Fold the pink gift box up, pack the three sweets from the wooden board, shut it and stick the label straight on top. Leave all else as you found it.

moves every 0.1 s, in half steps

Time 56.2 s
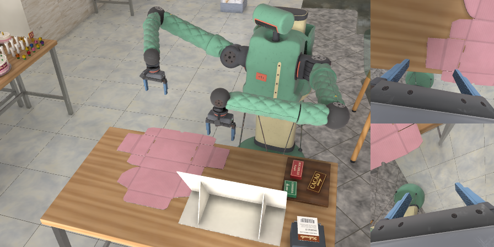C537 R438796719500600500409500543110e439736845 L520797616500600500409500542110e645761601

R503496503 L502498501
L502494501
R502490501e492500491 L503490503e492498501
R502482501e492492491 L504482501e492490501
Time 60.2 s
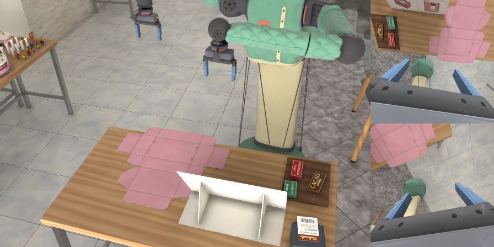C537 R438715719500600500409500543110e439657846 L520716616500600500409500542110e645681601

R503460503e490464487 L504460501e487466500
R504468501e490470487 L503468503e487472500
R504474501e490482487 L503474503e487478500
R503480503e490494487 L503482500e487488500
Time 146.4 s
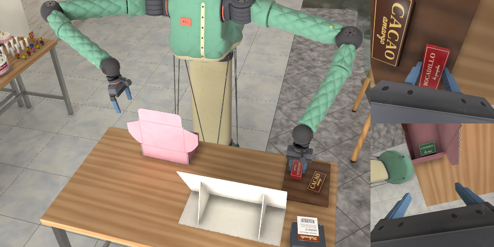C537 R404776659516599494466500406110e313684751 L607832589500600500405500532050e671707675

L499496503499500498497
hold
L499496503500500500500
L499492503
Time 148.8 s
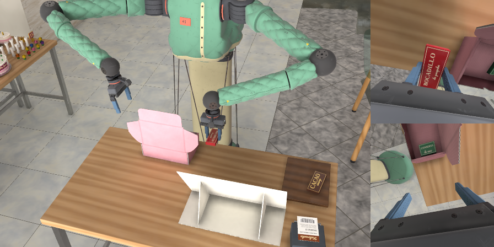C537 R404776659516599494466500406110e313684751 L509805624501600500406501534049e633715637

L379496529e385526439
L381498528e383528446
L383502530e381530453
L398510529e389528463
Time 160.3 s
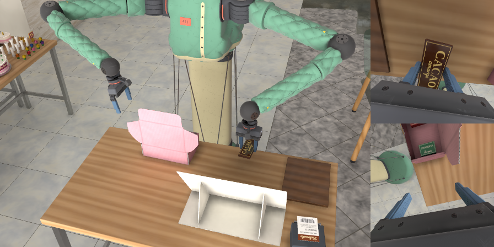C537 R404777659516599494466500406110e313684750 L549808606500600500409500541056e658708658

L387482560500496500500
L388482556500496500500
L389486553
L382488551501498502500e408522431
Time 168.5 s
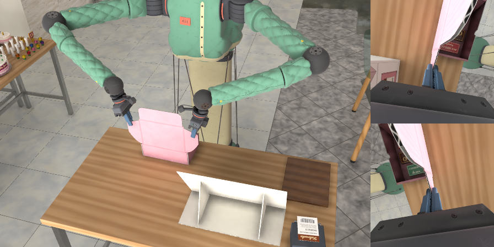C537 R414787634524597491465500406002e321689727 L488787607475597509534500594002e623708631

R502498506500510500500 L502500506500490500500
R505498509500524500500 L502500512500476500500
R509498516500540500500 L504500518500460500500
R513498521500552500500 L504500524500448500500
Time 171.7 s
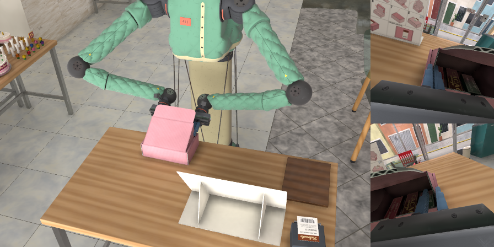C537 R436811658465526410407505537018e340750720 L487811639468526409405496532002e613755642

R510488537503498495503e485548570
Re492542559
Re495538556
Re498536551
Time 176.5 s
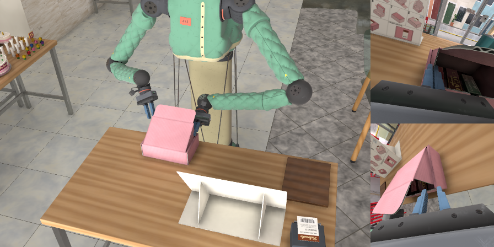C537 R434805671521572434419551529024e364800814 L487811639468526409405496532002e613755642

R489478518537482446500
R490474516535482440500e460472481
R495472510531484433500e494496494
R501472504524488427500e519516500
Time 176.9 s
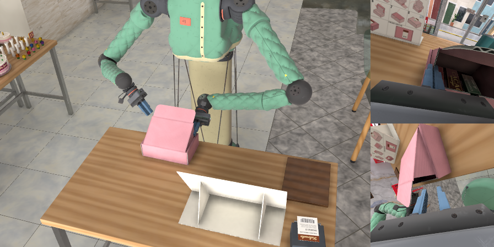C537 R432801674563566460445575537024e355793812 L487811639468526409405496532002e613755642

R505468496517494419500e546536506
R511466488513498412500e578560506
R521466481510502415500e604576497
R534470474508504422500e618578487
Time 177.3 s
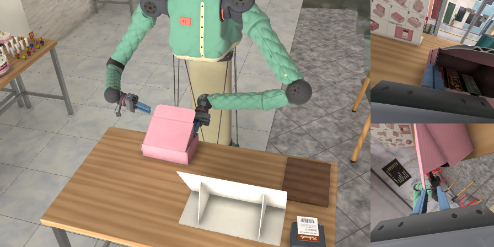C537 R434794672592521466496589545024e370804814 L487811639468526409405496532002e613755642

R546482474505502450500e589558475
R554492478501500479500
R544496486
R529498493
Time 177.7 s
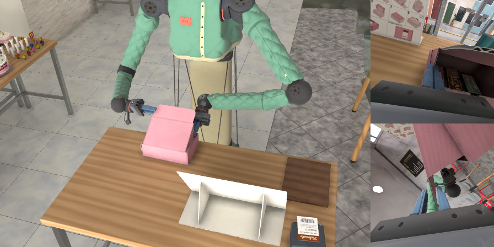C537 R443792667594500466517587547024e383812810 L487811639468526409405496532002e613755641

hold
hold
hold
R503498501500500500476
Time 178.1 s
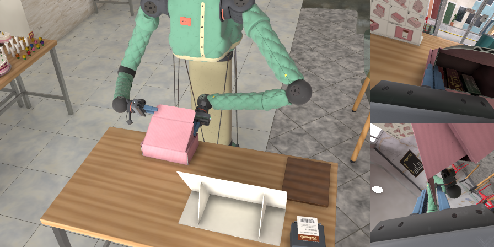C537 R445792666594500466517587547024e383813809 L487811639468526409405496532002e613755642

hold
hold
R501496502
hold
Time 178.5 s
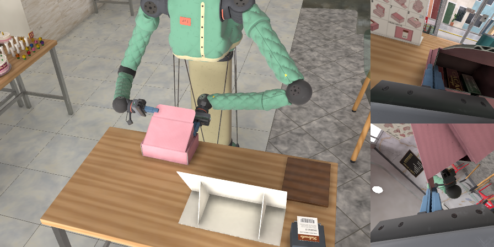C537 R445792666594500466517587547002e383813809 L487811639468526409405496532002e613755642

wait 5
L501498502499500503516
hold
hold
L501498502500500500500
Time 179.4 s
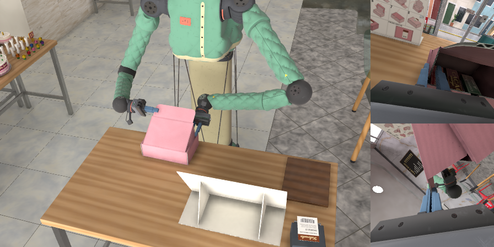C537 R445792666594500466517587547002e383813809 L487811639468526409405495532018e613755642

L504494513
L514486535
L530480541508512491506e539470502
L554472529522534476500e590402500
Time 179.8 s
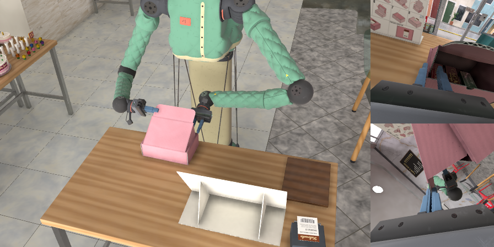C537 R445792666594500466517587547002e383813809 L490809644466529411406497535024e617754643

L564466510529550467500e625352508
L561468499533552466500e640358534
L549472490535552465500e631386558
L535470486532550469526e603408557
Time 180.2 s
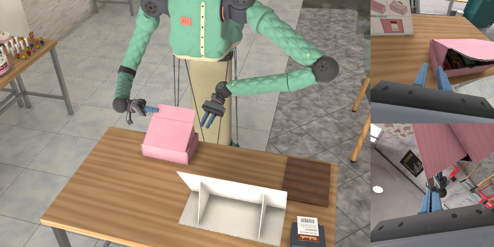C537 R445792666594500466517587547002e383813809 L502804645449558437426507566024e644727649

L517466486527544474500e560430535
R499500503500500500500 L502468487524538475500e527446510
L498468486524536475500e507452496
L498468486524536475500e497448484
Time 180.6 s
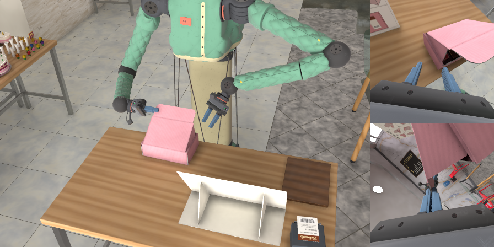C537 R445792667594500465517587547002e384813809 L505798642446575461446505584050e653715654

L494466489524536475500e477440468
L490464489522536476500e462428454
L490462489522536476500
L485462486525538473540
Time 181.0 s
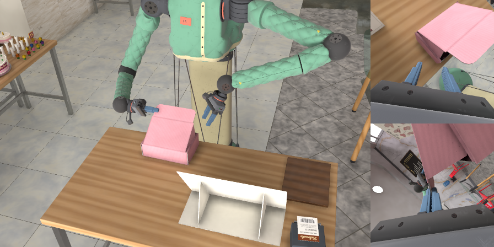C537 R445792666594500466517587547002e384813809 L503790638455589491474496596050e647701646

L475464489528542470540e424480441
L465464490531546467540e411502434
L447476498530544469540e385518426
L416494508525540475535
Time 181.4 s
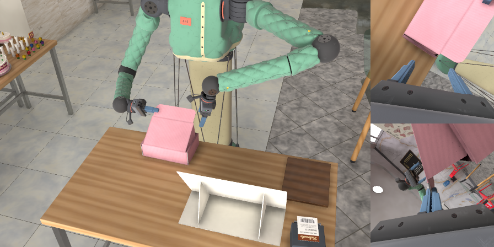C537 R445792666594500466517587547002e384813809 L496784635478595522502478598091e629698633

R499498503 L399514518522536476500
L389516520520532479500
L389520520518530479500e328520443
L389522521518530479500e317524455
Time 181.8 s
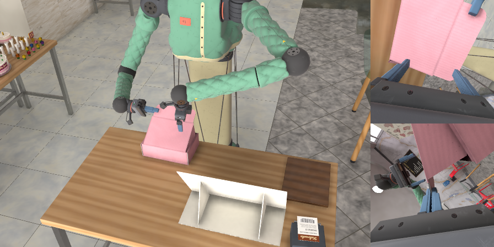C537 R445792666594500466517587547002e384813809 L476787638498592538519463591108e594702618

L407528524515526482500e346530473
L430542531511520488500e375538486
L463546529506512494500
L491536524
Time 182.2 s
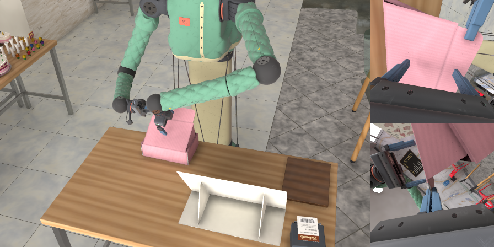C537 R445792666594500466517587547002e383813809 L458795643516587547529451582108e568709615

R503498501495500504500 L507522515
R503500503485500507500 L509512508496500501500
R503504501466502513500 L503504503494500502500
R501506502444502521500 L501498502492500502500
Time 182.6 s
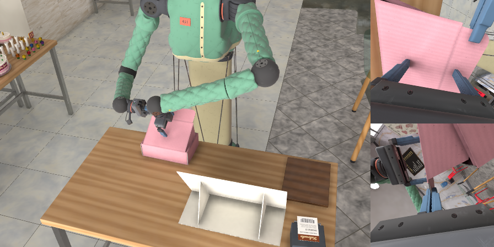C537 R445792667594500466514591540002e385814810 L458799646517587546530451582108e568710615

R499508498427500526500 L501496504489500504500
R500510494418500531500 L503498503485500507500
R499510490416502532500 L503502503480500509500
R497508484415502530500 L505504503476500510500
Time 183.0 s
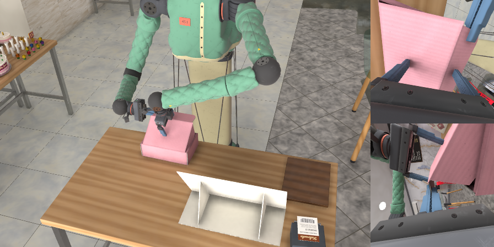C537 R444795666594501466492598481002e393817809 L458800646513593536532462587108e569708615

R496504480421502528500 L503504501475500508500e499482498
R496502482430502525500 L502506499477500507500
R495502485446500520500 L499506498481500506494
R499500490463500514500 L502504499485500507500
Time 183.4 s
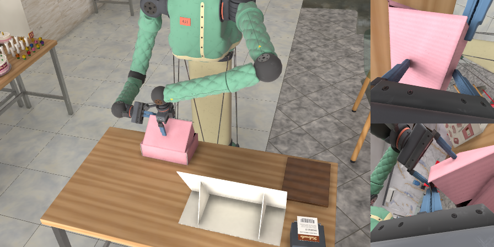C537 R443797662594500465478577440002e399820805 L458801646508597521534477591108e570704614

R501500496478500509500 L502500499491500505500
L503500503496500501500
R503498501496500501500
hold
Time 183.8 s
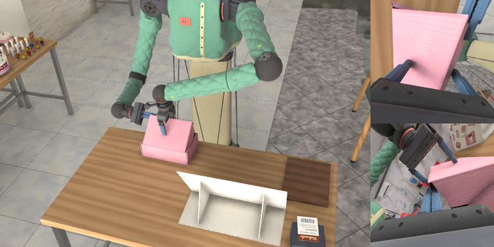C537 R443797661594500466475567431002e400821804 L458801645506599515534484593102e570704614

hold
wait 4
R504496501 L504500501
hold
R504496501
